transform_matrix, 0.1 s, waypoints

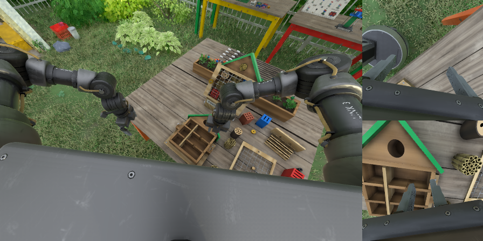R 415 -140 138, 0 0 -100, -22 -98 0, 32. L 391 325 160, 0 -1 -100, 100 7 0, 110. Base. Camera 115 8 777, 48 6 -88, 12 -99 0
right matrix: 0.976 -0.216 -0.001 0.415 -0.216 -0.976 0.003 -0.140 -0.002 -0.003 -1.000 0.138; gripper: 0.032
left matrix: -0.067 0.998 0.000 0.391 0.998 0.067 -0.006 0.325 -0.005 0.000 -1.000 0.160; gripper: 0.110
base: 0.000 0.000 0.000

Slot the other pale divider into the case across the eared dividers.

right matrix: 0.995 -0.096 -0.002 0.420 -0.096 -0.995 0.003 -0.196 -0.002 -0.003 -1.000 0.134
left matrix: -0.078 0.997 -0.003 0.390 0.997 0.078 0.001 0.325 0.001 -0.003 -1.000 0.160
